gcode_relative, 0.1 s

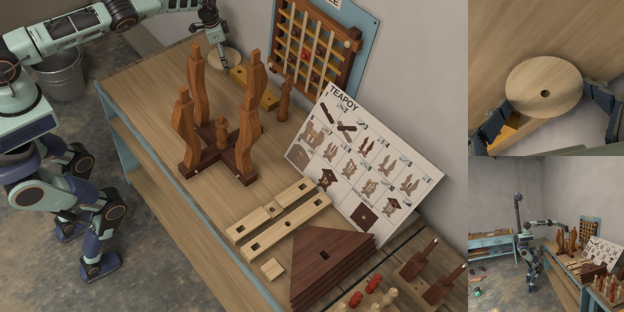R 784 -15 18, 23 -14 -96, 49 87 -1, 130. Base. Camera -38 -1112 1247, 37 46 -81, 79 -61 1

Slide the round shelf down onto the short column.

G91 G1 X0.0 Y0.0 Z4.1 A0.0 B0.0 C0.0 S120.6
